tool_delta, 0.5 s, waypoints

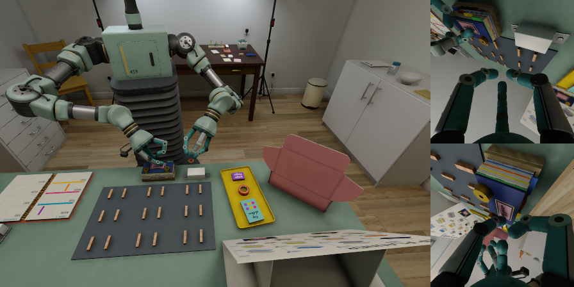R -213 567 559, 63 71 -33, 35 12 93, 9, tips 0 0 147, 16 9 108, -16 10 108. L -85 508 548, -47 60 -64, 64 74 22, 18, tips 0 17 146, 15 -9 146, -15 -9 147. Base. Camera 627, 1 64 77, 100 -1 0

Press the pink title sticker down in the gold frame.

R509502508500500500501t500500500i500500500m500500501 L501499500500500500499t500500500i500501500m501501500 B500500500
